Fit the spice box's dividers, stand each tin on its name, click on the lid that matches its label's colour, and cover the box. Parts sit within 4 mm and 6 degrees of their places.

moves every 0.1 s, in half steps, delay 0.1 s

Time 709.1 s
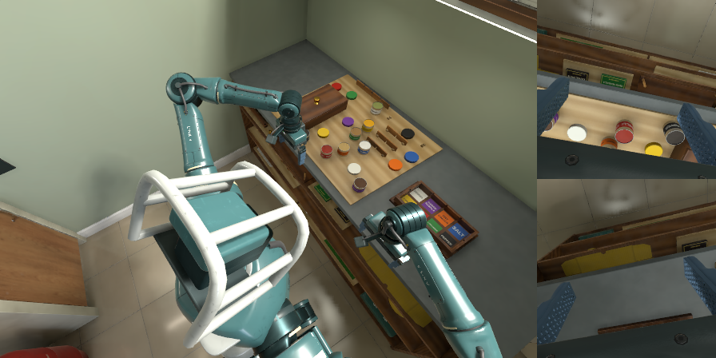C558 R562681299500600501449499586110e578637226 L505673383500600500448500586110e431608392

hold
B500501499
B499502496
B497505492
B496508488
B495510484
B495512480
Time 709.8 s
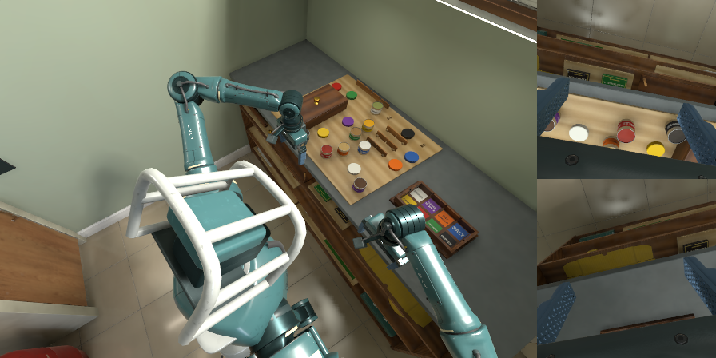C558 R560681298500600501452499587110e574637223 L505673383500600500451500587110e432608395

B494515476
B492518472
B491520468
B490522465
B490524462
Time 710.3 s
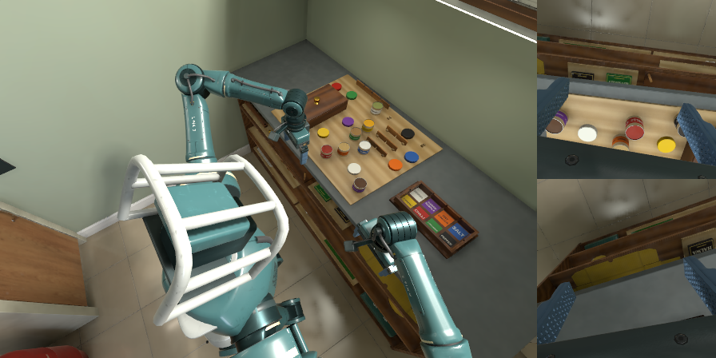C558 R554681294500600501461499592110e559637218 L509673384500600500460500592110e438608404

B489526459
B488527456
B487529453
B487531450
B486533448
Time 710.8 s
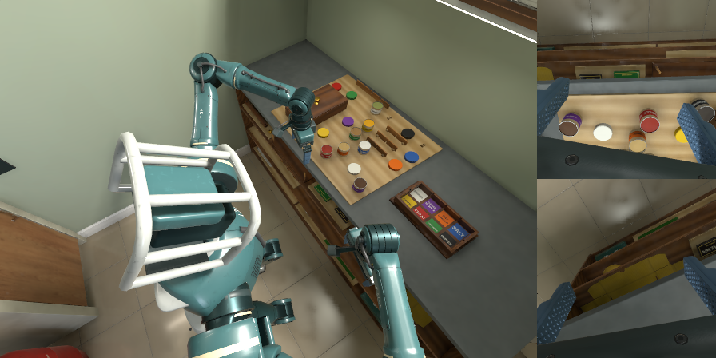C558 R544681288500600501477499597110e535637212 L514673385499600500476500597110e448608417

B485535446
B485536444
B485537442
B485538440
B484539438
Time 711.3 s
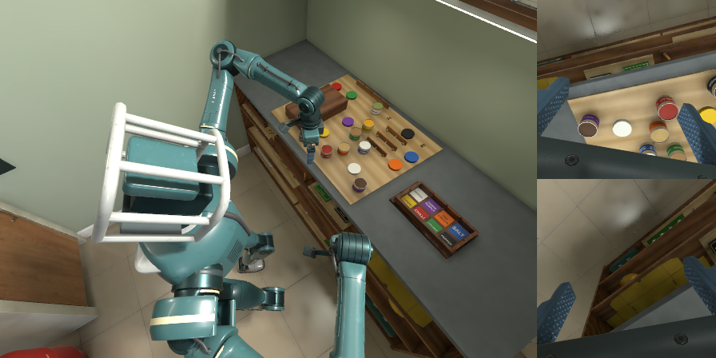C558 R528681283500600501501499600110e504637212 L522673385499600500500500600110e464608431

B484539438
B483540437
B483540437
B484540436
B484540436
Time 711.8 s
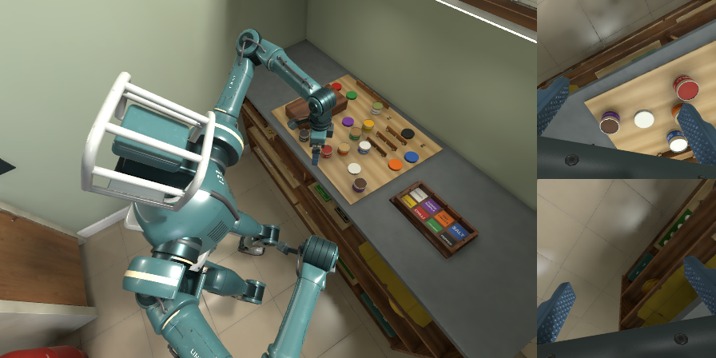C558 R512681283501600501523499597110e470637219 L528673383500600500522500598110e484608441

B484540436
B483540437
B483540437
B484539439
B485538440
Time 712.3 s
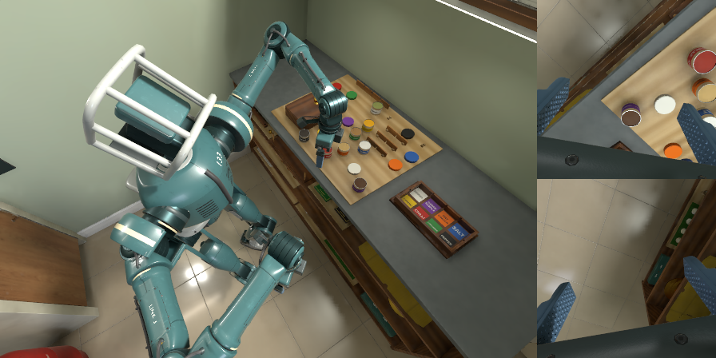C558 R495681286501600500546499589110e439637234 L535673379500600500545500589110e506608446

B485537441
B485536443
B485535445
B486534447
B486532449
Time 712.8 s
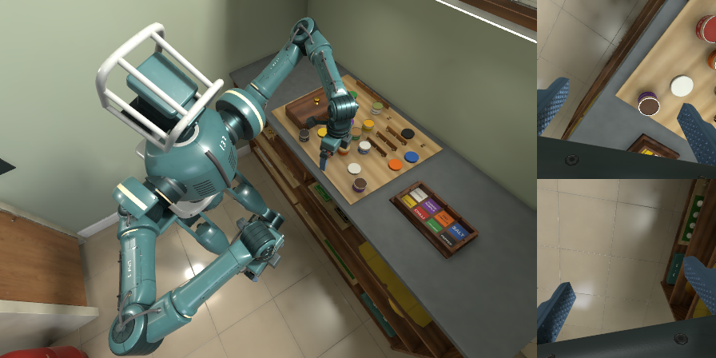C558 R480681293501600500566499575110e415637254 L541673373500600500565500576110e527608446

B487530452
B488528455
B489527458
B489525461
B490522464
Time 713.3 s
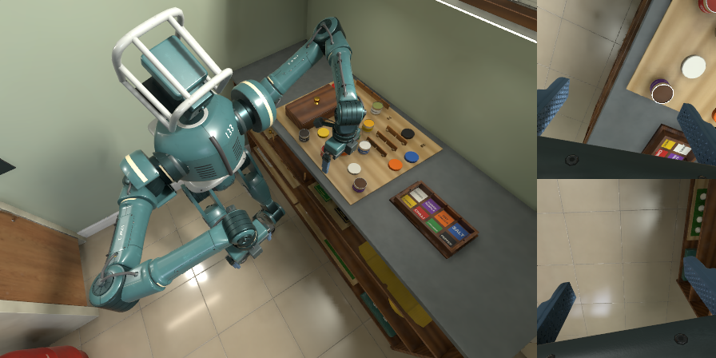C558 R471681299501600500577499564110e400637272 L544673369500600501576500565110e543608443

B491520467
B492518471
B493516475
B494513479
B495511482
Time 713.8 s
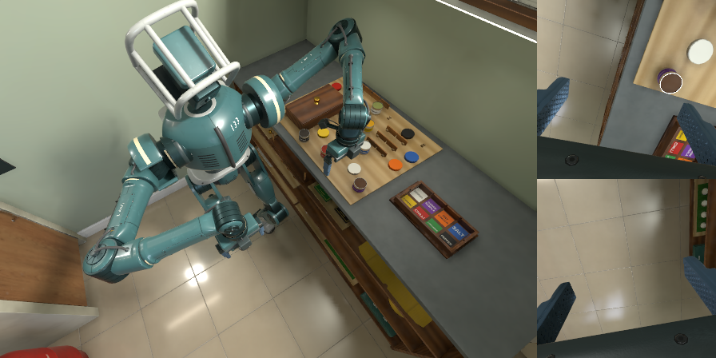C558 R465681305501600500584499555110e392637285 L546673366500600500583500555110e552608440

B496508486
B497506490
B498504495
hold
hold
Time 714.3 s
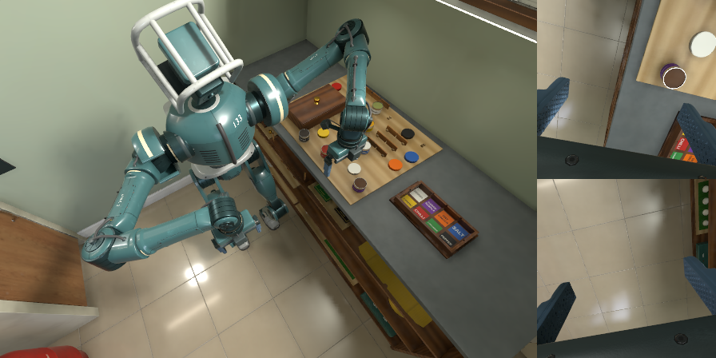C558 R463681307501600500586499552110e390637289 L546673365500600500585500553110e555608439

hold
R500502500 L500502500
R500510500e500510500 L500510500e500510500
R500524500e500524500 L500524500e500524500
R500536500e500536500 L500536500e500536500
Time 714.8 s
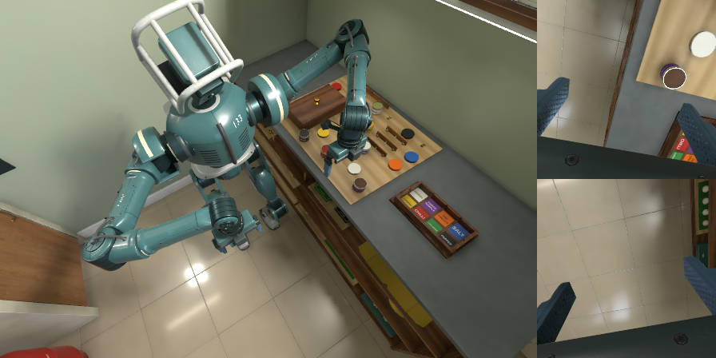C558 R463684307501600500585500552110e390639289 L546676365500600500585500553110e555611439

R500546500e500544500 L500546500e502542499
R500550500e500546500 L500550500e502542499
R500544500e500542500 L500544500e500540500
R500542500e500540500 L500542500e500540500
R500540500e500540500 L500540500e500540500
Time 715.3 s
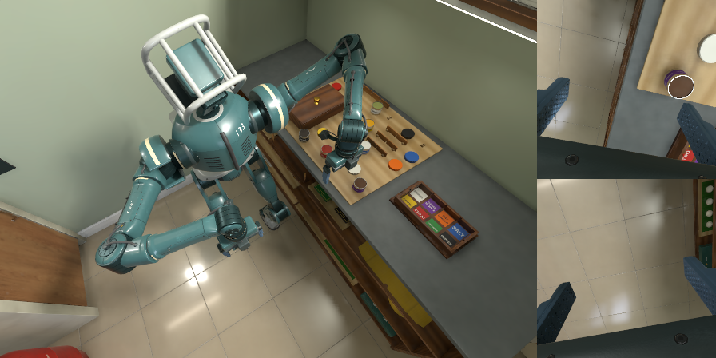C558 R463696307501600500585500552110e390651289 L546688365500600500585500553110e555622438

R500540500e500540500 L500540500e500540500
R500538500e500538500 L500536500e500540500
R500536500e500538500 L500536500e500540500
R500538500e500540500 L500540500e500540500
R500540500e500540500 L500540500e500540500
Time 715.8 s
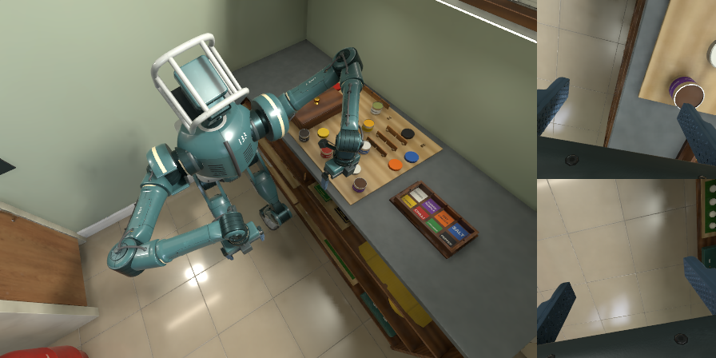C558 R463707307501600500585499552110e390662289 L546699365500600500585500553110e555634438

R500534500e500536500 L500534500e498538501
R500522500e501528502 L500522500e496530502
Le498514501
L500500500
hold
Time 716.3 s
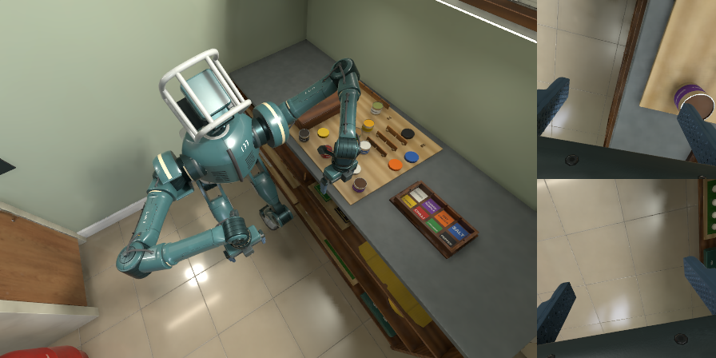C558 R463712307501600500585499552110e390668289 L546704365500600500585500553110e555639439

R500502500
hold
hold
Le488482498
Le477464496
